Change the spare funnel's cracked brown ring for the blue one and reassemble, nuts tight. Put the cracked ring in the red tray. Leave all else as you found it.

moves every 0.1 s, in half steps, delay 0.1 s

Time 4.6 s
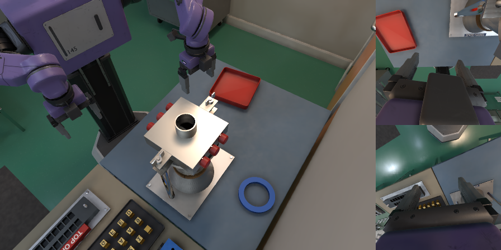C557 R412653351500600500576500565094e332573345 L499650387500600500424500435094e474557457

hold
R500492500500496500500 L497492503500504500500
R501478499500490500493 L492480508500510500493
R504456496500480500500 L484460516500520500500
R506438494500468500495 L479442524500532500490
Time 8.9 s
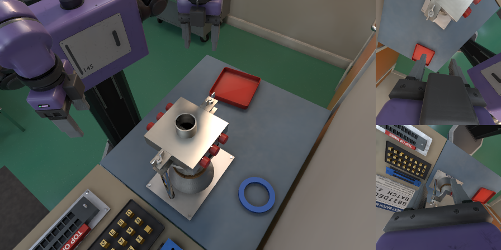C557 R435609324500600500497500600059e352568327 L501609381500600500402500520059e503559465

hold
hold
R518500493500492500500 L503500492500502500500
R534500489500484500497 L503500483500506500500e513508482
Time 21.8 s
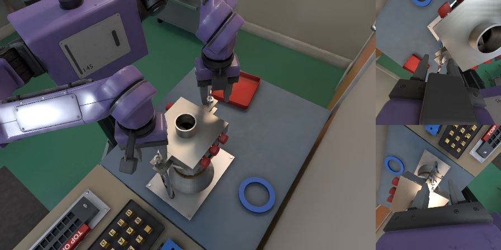C557 R472631313500600500401500490048e389592313 L509631354500600500401500490048e508567437

hold
R503500497500500500460 L494500503500500500460
R500500497500500500460 L497500500500500500460
R500500497500500500467 L499500499500500500461
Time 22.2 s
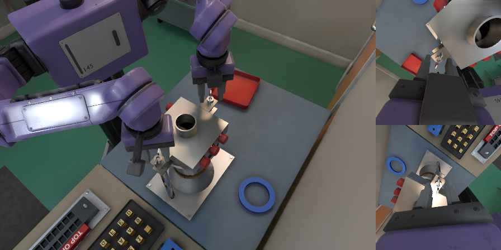C557 R474631312500600500401500489018e392593315 L507631355500600500401500490024e508566439

R500500500
R500500500500498500500 L500498500500498500500
R500496500500484500500 L500496500500484500500
R500494500500472500500 L500494500500472500500
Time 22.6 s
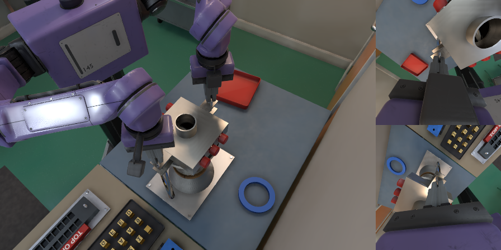C557 R474631312500600500401500489004e392593315 L507631355500600500401500489004e507566438

R500494500500472500500 L500494500500472500500
hold
hold
hold
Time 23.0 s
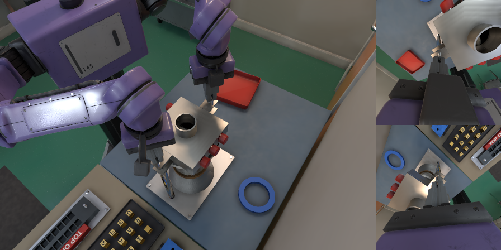C557 R474630312500600500403500477004e392593315 L507630355500600500403500477004e506564438

hold
hold
R499482501 L500482500
R496466501 L503468503
R480462503500502500500 L513464516500502500500
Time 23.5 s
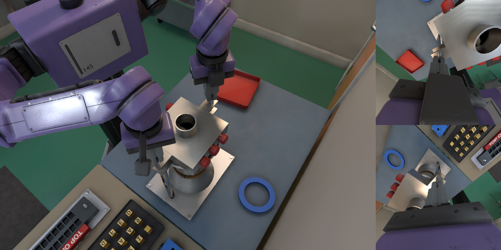C557 R474629312500600500403500476004e392593315 L507629355499600500403499476004e506564438

R458472503500504500500e462488490 L527474533500504500500
R429504506500508500500 L549498558500508500500e530510555
R408538507500512500500 L565524574500512500500e544522572
R400572507501516501500 L571554582501514499500e552536578
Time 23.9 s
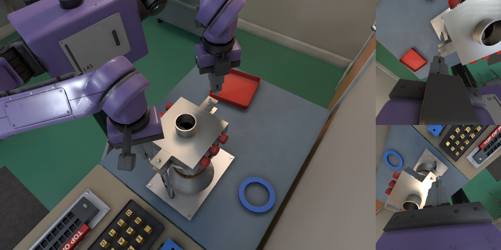C557 R467626312500600500402500478004e388591314 L512626360500600500402500478004e506563443

R401594508501516501500 L568580579501516499500
R407610508501518501500 L554604568501518499500
R414620510501518501500 L541620555500520500500
R419624510501520501500e415564486 L525630540500520500500e545556526
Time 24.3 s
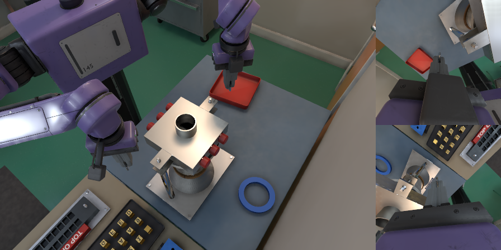C557 R453640313500600500401500487004e372597308 L522638372500600500401500487004e514570454

R425628510500520500500 L513636527500520500500e541556510
R432630508500520500500 L504640516500520500500e537556494
R438632508500520500500 L499642507500520500500e533554482
R442634507500518500500 L494642503500518500500e530554473
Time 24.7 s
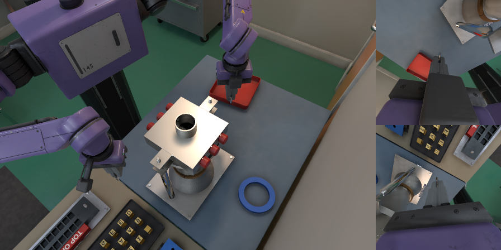C557 R441660315500600500400500498004e359607306 L524659376500600500400500498004e521578457

R448636507500518500500 L493642501500518500500e527554465
R455640506500518500500 L493642499499518499500e524556459
R462640507500516500500 L492642497499518499500e521558456
R472634506500514500500 L494634497497516500500e518558456
